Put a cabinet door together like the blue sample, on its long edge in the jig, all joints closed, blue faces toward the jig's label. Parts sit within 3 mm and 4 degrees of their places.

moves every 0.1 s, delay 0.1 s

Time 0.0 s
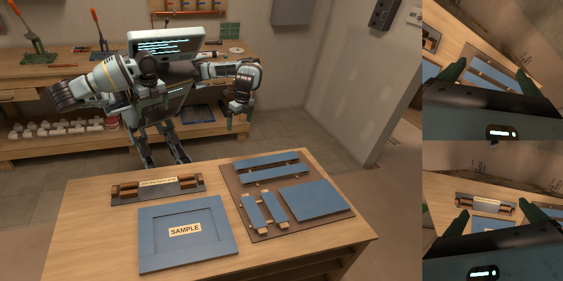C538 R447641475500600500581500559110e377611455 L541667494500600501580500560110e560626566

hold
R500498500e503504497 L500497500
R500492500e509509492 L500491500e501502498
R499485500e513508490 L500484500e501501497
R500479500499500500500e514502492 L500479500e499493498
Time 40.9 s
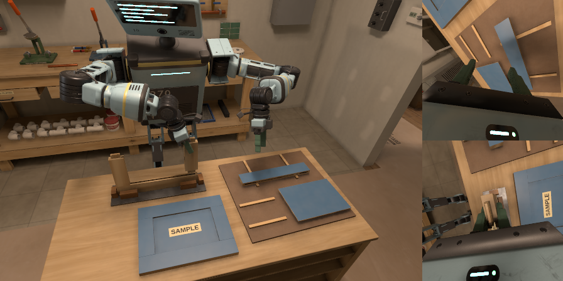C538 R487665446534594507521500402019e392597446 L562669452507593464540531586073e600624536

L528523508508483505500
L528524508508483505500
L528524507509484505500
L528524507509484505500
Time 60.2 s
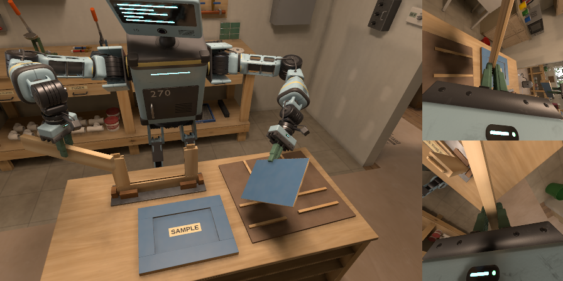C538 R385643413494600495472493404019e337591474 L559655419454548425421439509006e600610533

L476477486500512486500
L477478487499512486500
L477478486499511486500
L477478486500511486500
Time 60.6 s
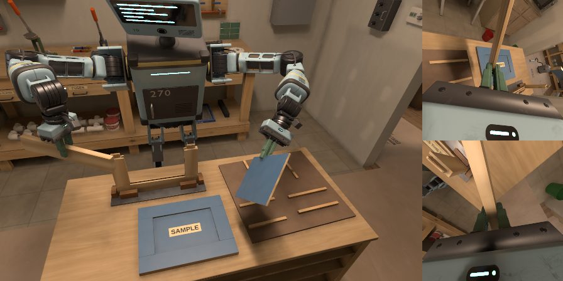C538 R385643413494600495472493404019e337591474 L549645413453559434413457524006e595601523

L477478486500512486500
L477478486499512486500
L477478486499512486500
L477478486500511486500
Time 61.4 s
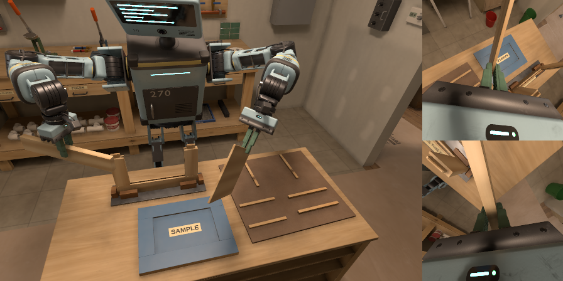C538 R385643413494600495472493404019e337591474 L528627401462579451417495556006e576584501

L466485507503513488500
L460490517505513489500
L456492525506513490500
L454493528507514490500
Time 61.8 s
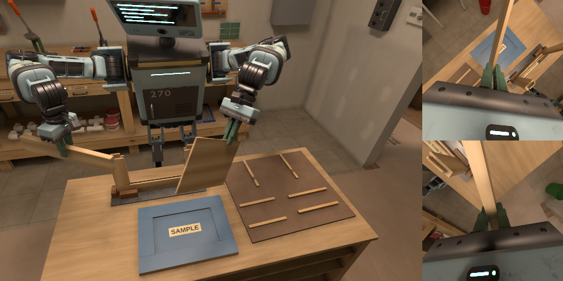C538 R385643413494600495472493404019e337591474 L512622408469588464430504571006e566577496

L454492528507514490500e471481491
L454493528507513490500
L455492528507513490500
L455492528507514490500
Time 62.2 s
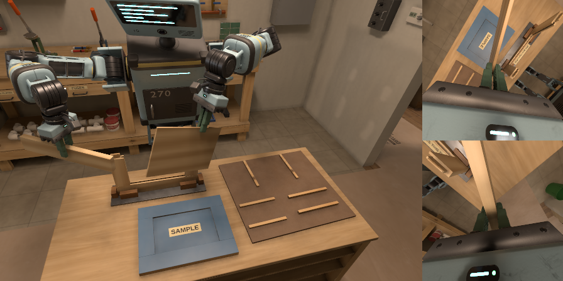C538 R385643413494600495472493404019e337591474 L492619421478595480447506585006e552570492

L455492527507514490500
L455492527507513490500
L456492527507513490500
L459494525507512491500e456492495
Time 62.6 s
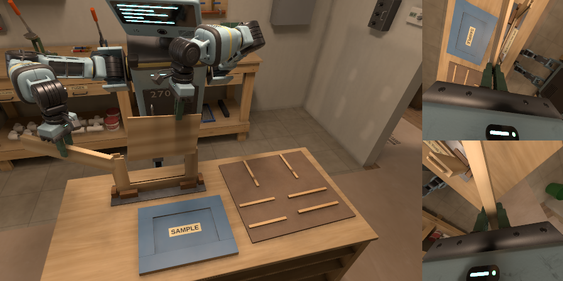C538 R385643413494600495472493404019e337591474 L473615433491599494466503594006e534565488

L465497522506510492500
L476500515503507495500
R501500500 L488502508502504498500
L496501502
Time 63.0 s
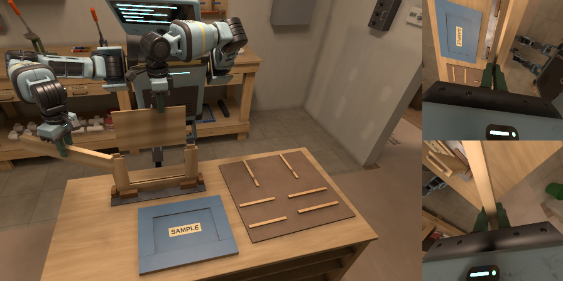C538 R385643413494600495472493404019e337591474 L461615440500600500477499597006e522564488

L499501500500501500500
hold
L500499501500500500500
hold
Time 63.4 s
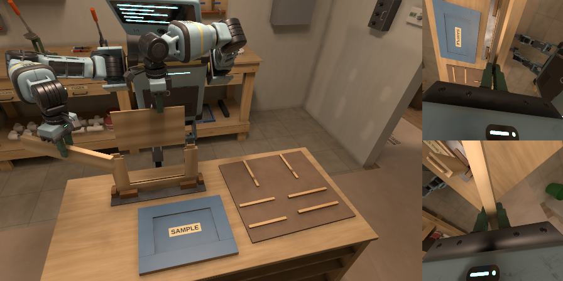C538 R385643413494600495472493404019e337591474 L461615440500600501478499598006e522564487

L500500500500500500500
L500502499500500499500
L500506500500501499500
L500510500500501499500
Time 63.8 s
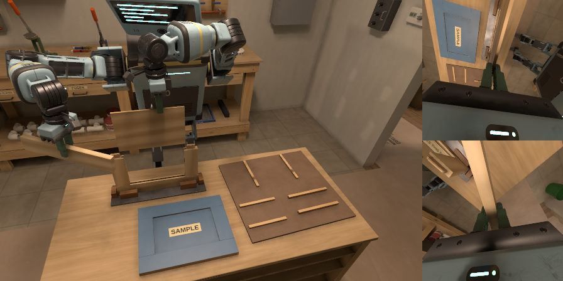C538 R385643413494600495472493404019e337591474 L461617440501600501479499598006e521565487

L500513500
L500515500
L500515501
L500513501
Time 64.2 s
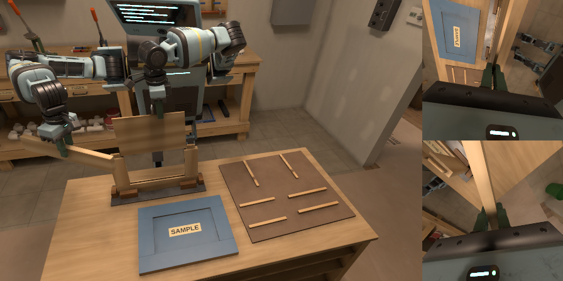C538 R385643413494600495472493404019e337591474 L461623440502600501479500598006e522567486

L501509500
L500505500
hold
hold
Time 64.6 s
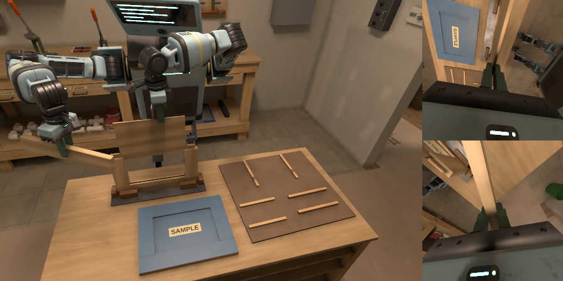C538 R385643413494600495472493404019e337591474 L461626440502600501479500598006e523568485

L500499500
hold
L500501500
L500507500
L500514500
L500524500
